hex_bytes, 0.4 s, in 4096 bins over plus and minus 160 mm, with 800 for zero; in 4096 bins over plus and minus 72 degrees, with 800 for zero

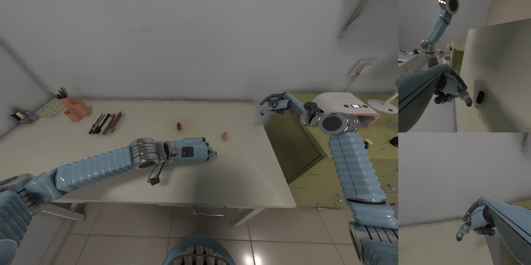R 279 352 465, -74 64 21, 21 -9 97, 19, tips 17 59 128, 16 118 127, 7 70 82, -9 63 72, -20 61 62. L 11 459 307, 0 76 64, -100 0 0, 12, tips 16 -63 127, 16 -115 128, 6 -69 81, -9 -63 72, -21 -61 63. Camera 510, 0 74 67, 100 0 0

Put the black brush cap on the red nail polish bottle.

7FF8007FF800800800D588008008008008008008008008008008008008008008008D68748EE800800800E65800800800800800800800800800800800800800800800
